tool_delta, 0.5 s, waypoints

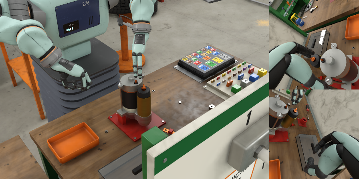R -186 543 727, 0 100 0, 98 0 -20, 8, tips 15 25 91, 15 54 92, 6 36 62. L -7 573 893, 1 100 0, 6 0 100, 81, tips 13 11 103, 18 -88 105, 3 -89 106. Base. Camera 795, -2 60 80, 100 3 0

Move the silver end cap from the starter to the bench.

R500500500500500500501t500500500i500500500m500500500 L527487515500501505500t501499500i500499500m500500500 B500500500
